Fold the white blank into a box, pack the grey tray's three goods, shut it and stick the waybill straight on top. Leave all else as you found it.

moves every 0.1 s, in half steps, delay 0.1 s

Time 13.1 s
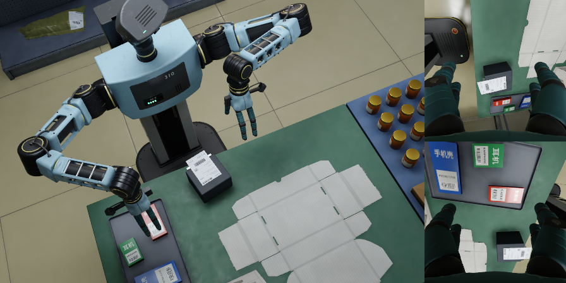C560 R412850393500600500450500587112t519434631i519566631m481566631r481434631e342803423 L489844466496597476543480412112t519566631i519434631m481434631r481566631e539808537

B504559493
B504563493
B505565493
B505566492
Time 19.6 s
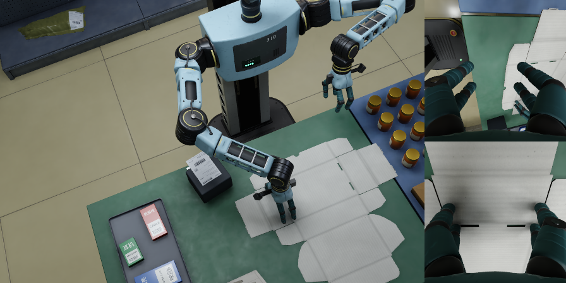C560 R516894417500600500464500593112t519433631i519566631m481567631r481433631e450821450 L569864493495597476537479409063t519540631i519461631m481461631r481539631e625816561

Ri500499500m500498500
Rr500504501
hold
R501516506m500498501r500505501
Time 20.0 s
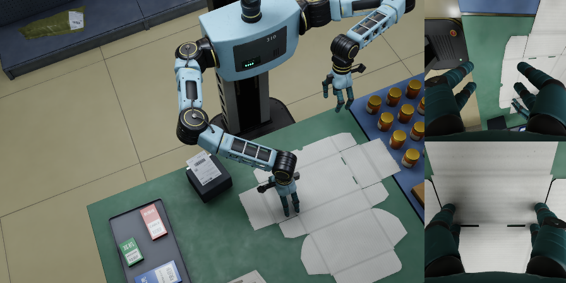C560 R519894421500600500464500593112t518433631i519566631m481566631r481433630e450821450 L569864493495597476537479409063t519540631i519461631m481461631r481539631e625816561

Rr500505502 B496500500
Rt500504501 B485501500
Rr500506502 B470501500
Rm500498501 B456501500
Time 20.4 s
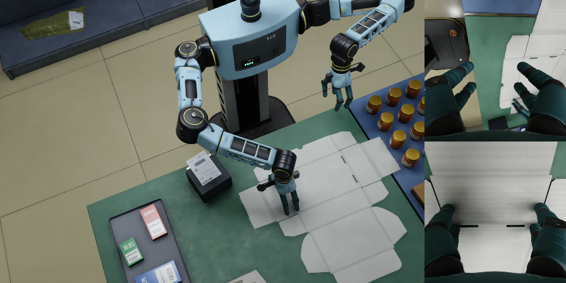C560 R518895424500600501464499593112t518432630i519565631m481566631r481432630e450821452 L568865496495597476537480409063t519540631i519461631m481461631r481539631e624816563

Rt500505502r500507503 B447501501
Rt500505502r500507503 B444502501
B447502500
B455502500
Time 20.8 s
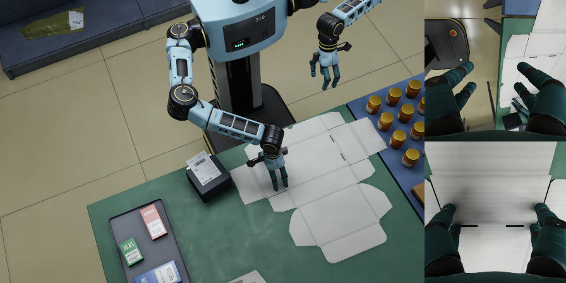C560 R510894447500600500464500593112t518434631i519566631m481566631r481433631e442821472 L560864520495597475537479409063t519540631i519461631m481461631r481539631e617816584

Rt500504502 B467501500
B482500500
hold
hold
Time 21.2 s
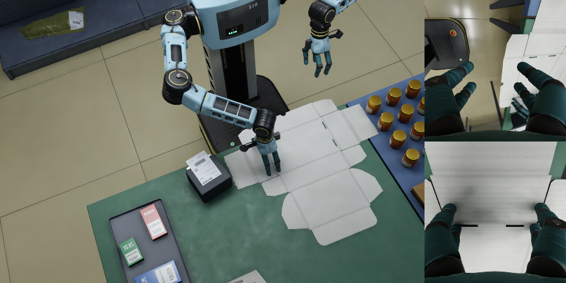C560 R506894459500600500464500593112t518434631i519566631m481566631r481434631e438821486 L555864531495597475537479409063t519540631i519461631m481461631r481539631e611816598

hold
hold
Rt500501500i500496502m500495502
Rt500501500r500503501
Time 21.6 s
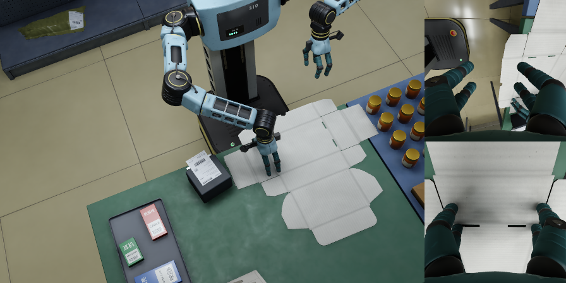C560 R506894458500600499464501593112t518436632i519569630m481568630r481436632e437821486 L556864530495597476537479409063t519540631i519461631m481461631r481539631e611816598

Rt500499500i500495502m500494503r500502501
Rt500499500
Ri500494503m500493503r500501501
Rt500499500
Ri500494503r500501501
Rt500498499m500493502
Ri500494502r500501500
R499506498500500500500i500494502m500493502
R499512498i500493502r500501500
R495518507
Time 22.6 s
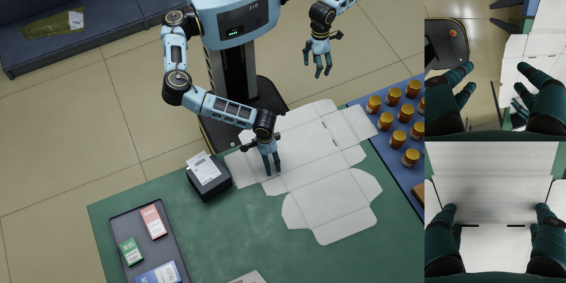C560 R506894459500600500464500593112t519435631i519567631m481566631r481435632e437821486 L556864530495597476537479409063t519540631i519461631m481461631r481539631e611816598

R487520524t500499499
R478520542r500501500
R470522557i500496501
R465522566
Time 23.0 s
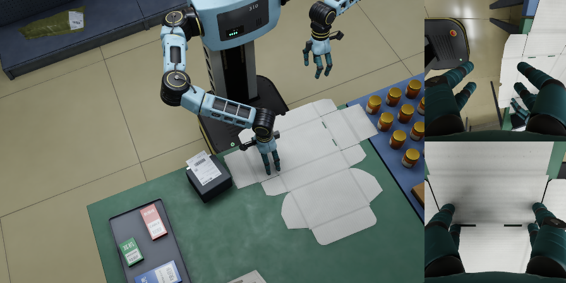C560 R506894460500600500464500593112t519433630i519563632m481563632r481433631e435820486 L556864530495597476537479409063t519540631i519461631m481461631r481539631e611816598

R463522569t500502501i500499500m500499501
R469520560i500501500m500500501r500504502
R479520539t500503502i500502500m500501501r500505502
R487520520496498500500i500503499m500502500
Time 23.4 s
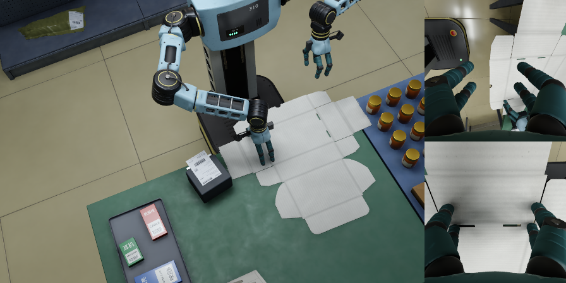C560 R501894470500600502465499594112t518432630i519561632m481561632r481432630e428819486 L556864530495597476537479409063t519540631i519461631m481461631r481539631e611816598

Ri500504499m500503499r500506502
Rt500503502i500504499m500503499
Ri500504499m500504499r500505502
R492522506t500503501i500504499m500504499
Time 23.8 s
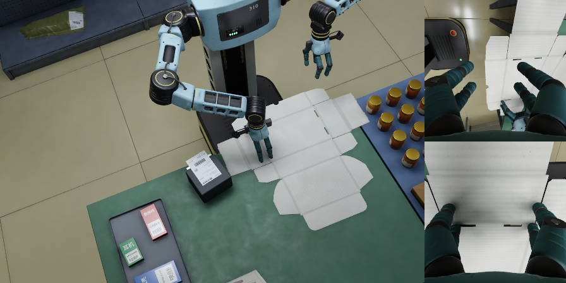C560 R500894473500600501464499593112t519433631i519563632m481563632r481433631e427819487 L556864530495597476537479409063t519540631i519461631m481461631r481539631e611816598

R490522512t500503501i500505499m500504499
R488524517498496501500i500505498m500505498r500505502
R488524517t500503501i500505498m500505498
hold
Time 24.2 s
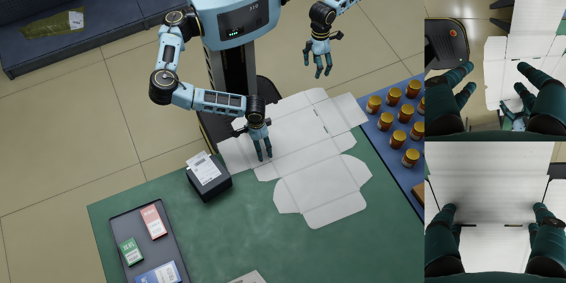C560 R499894474500600501464500593112t519434631i519564632m481564632r481434631e426819487 L556864530495597476537479409063t519540631i519461631m481461631r481539631e611816598

Ri500505498m500505498r500504502
Ri500506498
hold
Rm500505498
R496512506500492500500 L487506497
R502490504500476500500i500507497 L471518490
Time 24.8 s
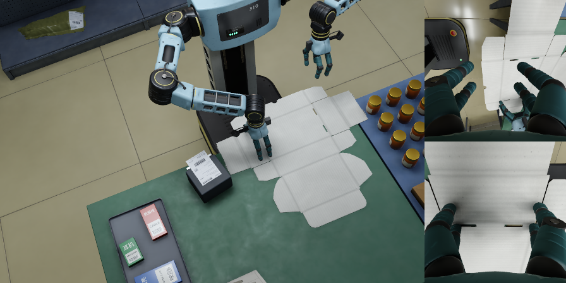C560 R499894474500600500463500593112t519434631i519564632m481565632r481434631e426819487 L556864530495597476537479409063t519540631i519461631m481461631r481539631e611816598

R513480500499450498500t500502500m500505498 L455528486
R530480494499420498500i500503498m500501499 L449534483
R541486493500398500500t500499500i500498501m500498501r500499500 L446534482
R546494493498388501500t500498500i500496502m500496502r500497499e547502497 L446536484500502500500
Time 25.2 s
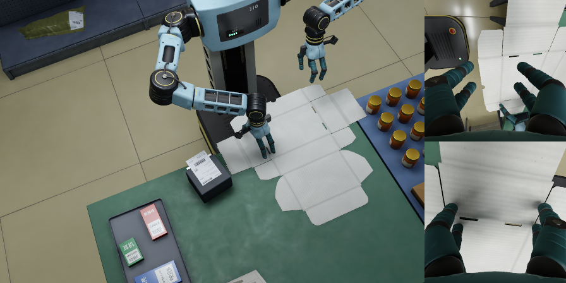C560 R501892474501600500442500581112t519436632i519571629m481570630r481437633e428818487 L550868528495597476537479409063t519540631i519461631m481461631r481539631e611815591

R547496491500384500500m500497501e548502499 L445536483
R548498490500384500500i500497501r500498499 L445536483
R547498491500384500500t500499499 L445536483
R547498491499382498500r500499499 L445536483
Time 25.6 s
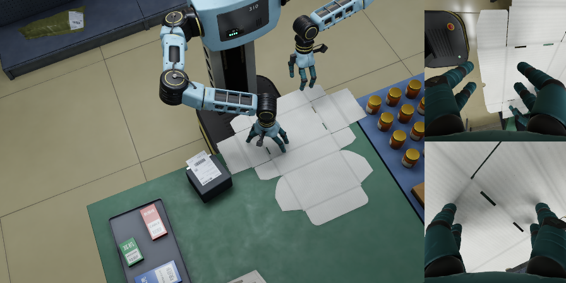C560 R509891473500600501404499528112t519434632i519567631m481566631r481435632e436819486 L541874524495597477536480409063t519540631i519461631m481461631r481539631e608814578

R539504492499400498500 L448540485496502500500e472502438
R527512496499432498500 L454542487490502498500e473508444
R513522498499464498500 L467548492481502494500e479514457
R504528500 L481556498471500490500e481526465
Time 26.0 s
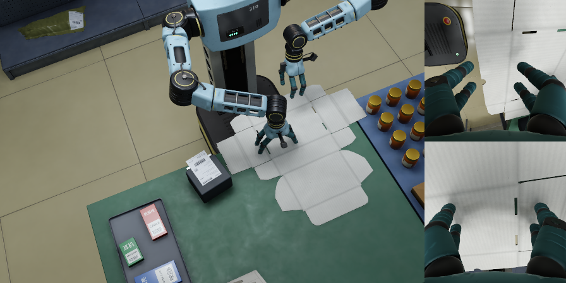C560 R516892471500600501405500470112t519434631i519566631m481566631r481434631e443821487 L533881521496597475536478409063t519540631i519461631m481461631r481539631e603815567

R500524500 L490552503468500489500
R498516501
L498514501
Rt500501501m500499501
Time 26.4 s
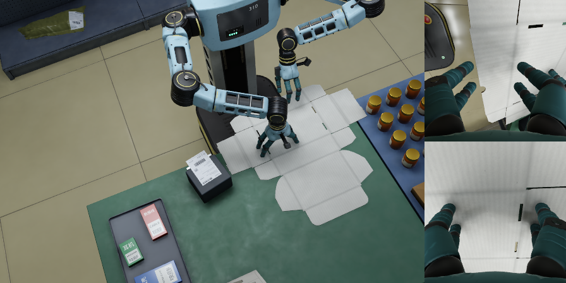C560 R517894471500600500407500464112t519434631i519567631m481567630r481434631e444822487 L530889521501592460534462414063t519540631i519460631m481460631r481539631e601819562

R498514501
Ri500498501m500498501
R498516501r500501501 L499504498497500499500
R498520501 L498526496488498495500
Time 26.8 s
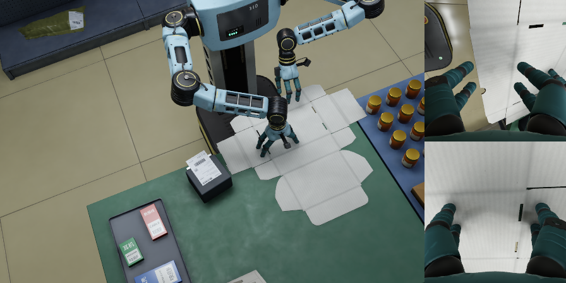C560 R517894471500600500407500464112t519434631i519567631m481567631r481434631e444823487 L530890521501591459533461414063t519540631i519460631m481460631r481539631e601819562

R498524501m500497501 L497542495478494491500
Ri500497501 L502522481479496494500
L509484469489498501500
R498524501 L515448462500502504500e515464526
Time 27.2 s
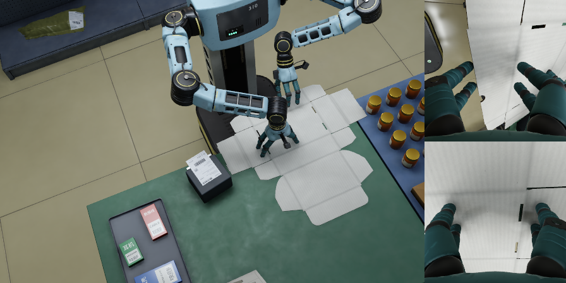C560 R517894471501600500407501464112t519434631i519567630m481567630r481434631e444823487 L530894519505587450534452419063t519540631i519460631m481460631r481539631e599823558

Ri500496502m500496502 L518430460506502508500e520452537
Rt499501500 L527428451512502510500
R496524502501498502500 L534436439515502513500i500506500m500508500
Rm500495502 L543450428519502515500i500508500m500510500
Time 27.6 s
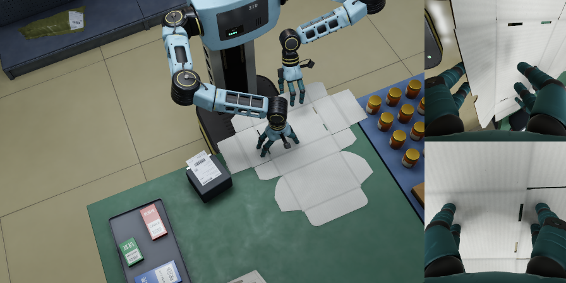C560 R517894471501600500406501465112t519434631i519567631m481567631r481433631e444823487 L534883513501589454535457417069t519540631i519454631m481453631r481539631e602817564

L546468422520502517500i500509500m500512500
Ri500496502r500502501 L547488419520502517500i500508500m500511500
Ri500496502r500503501 L547508419519502515500i500509500m500511500
Rt499502501 L543528423516502514500i500509500
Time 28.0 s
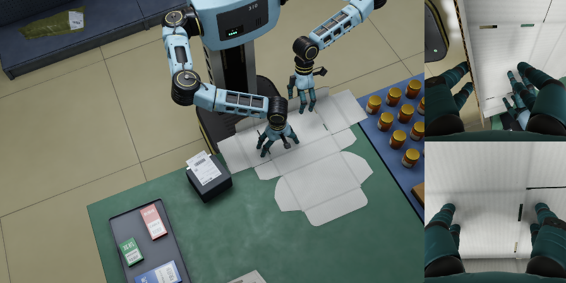C560 R517894471500600500406500465112t519433631i519567631m481567631r481433631e444823487 L541879501492593465537470412067t519540631i519457631m481459631r481539631e604815568

Ri500495502 L537542431512502512500e488518475
Ri500495501m500495502 L525536452i500509500e490516480
Rr500504501 L514518478i500510500m500499500e496506493
L498494510496500495500i500513501m500495500
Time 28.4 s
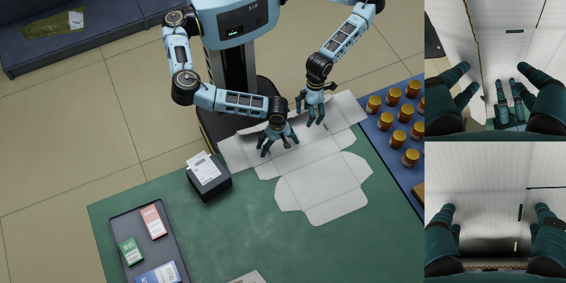C560 R517894471500600499406500465112t519433631i519566631m481566631r481433631e444823487 L546884492485595473538480410069t519540631i519454630m481465631r481539631e602818564

Rt498503501 L485474534490500494500i500515501m500495500
L481450547489500492500i500515501
R497520504i500495502r500505502 L481432552489500492500i500512500
R496500502 L486422549492500493500
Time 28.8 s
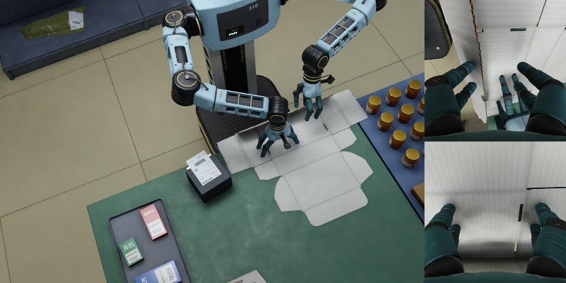C560 R517895471500600500406500465112t518433631i519567630m481567631r481433630e444823487 L544879497489594469538475411060t519540631i519464632m481461631r481539631e603816566

R496478502 L492422544493500495500i500505499
R496474502m500494502 L495442531i500502499
R497478504t500502501m500496502 Li500495500
Rt501499500i500502500m500502500r500498500 L496486511499502498500i500492500
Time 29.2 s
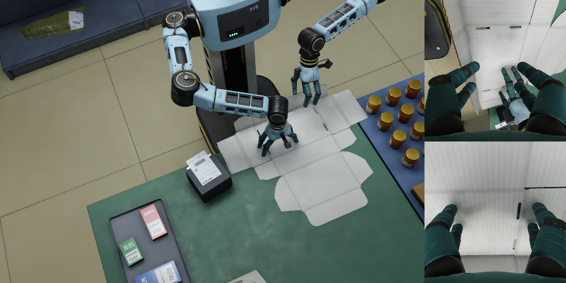C560 R517892471500600500407500464111t517436632i519562632m481562633r481437632e444822487 L543867503492593465538471412054t519540631i519469631m481460631r481539631e605812572

Ri500504499m500504498r500497499 Li500492500
Rt501498499m500504498 Li500494500
hold
hold
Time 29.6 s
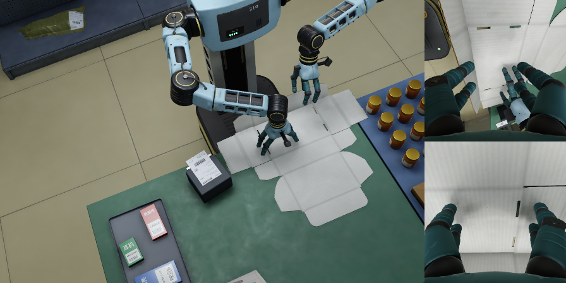C560 R517891471500600500407500464112t518434631i519566632m481565631r481434631e443821487 L543866503492593465537470412063t519540631i519461631m481460631r481539631e605811572

hold
L497500504
hold
L496500502
L496498502
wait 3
R498480501511524495500t500512500i500488500m500488500r500512500 L541506507508500498500t500512500i500488500m500488500r500512500e511504523
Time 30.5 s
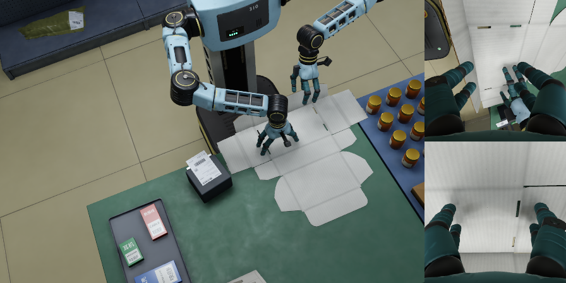C560 R517891471500600500407500464112t518434631i519566631m481566631r481434631e443821487 L542866504492593465537470412063t519540631i519460631m481460631r481539631e605811572

R497460499522548487500 L584514512518498496500t500520500i500479500m500480500r500521500e518508540
R496444497531566482500t500512500m500489500r500512500 L617518516524498495500i500481500m500481500
R495444494534572483500t500511500i500491499m500489500r500511500 L627520518526498494500
R486452480537574484500t500512500i500490499m500489500r500511500 L629520517528498493500
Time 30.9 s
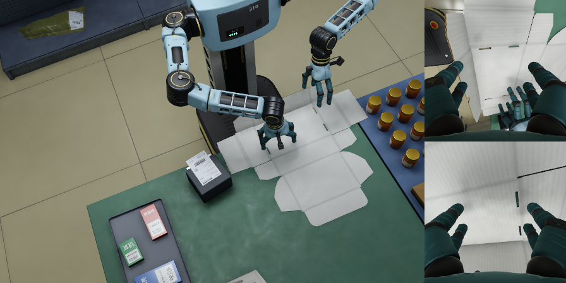C560 R517885471509599511401510490092t518447631i519554632m481554631r481446631e440821486 L556869506494596474537478410099t519558631i519443631m481443631r481557632e607812578

R479464466538574486500t500512500i500490500m500489500r500511500 L626526516527498491500
R474474455538572486500t500511500i500489500m500489500r500511500 L609552509527500491500t500501500
R472476451539572488500t500512500i500488500m500489500r500511500 L587580500525500492500
R472478451539572488500t500512500i500489500m500489500r500511500 L566594494523500493500e494518470
